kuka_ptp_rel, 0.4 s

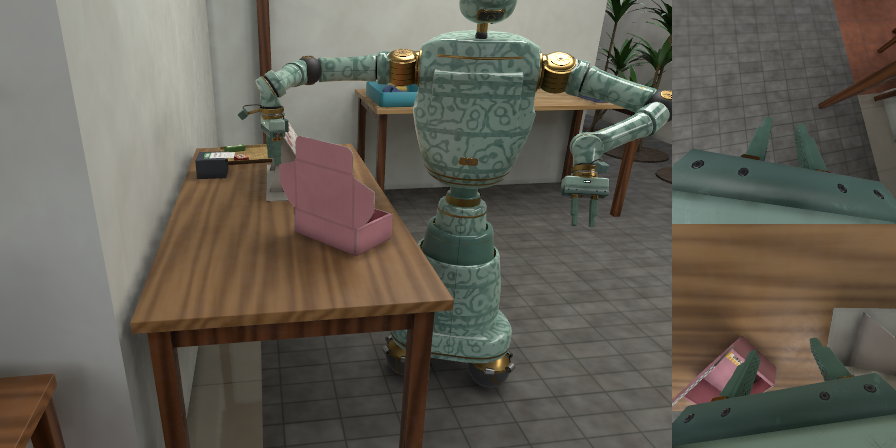R joints 79 84 -74 83 122 -106 90, 416 -580 192, 0 1 -100, -84 -54 -1, 70. L joints 65 70 -88 125 52 -71 92, 456 306 84, 53 1 -85, 1 -100 -1, 32. Torso joints 326. Base. Camera 1890 -62 641, -90 -20 -40, -22 98 1

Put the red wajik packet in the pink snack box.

R: PTP_REL {A1 3.29, A2 -8.31, A3 2.32, A4 -19.35, A5 -0.30, A6 -5.29, A7 -0.12}
L: PTP_REL {A1 -0.04, A2 0.16, A3 0.00, A4 0.29, A5 -0.13, A6 -0.09, A7 0.18}
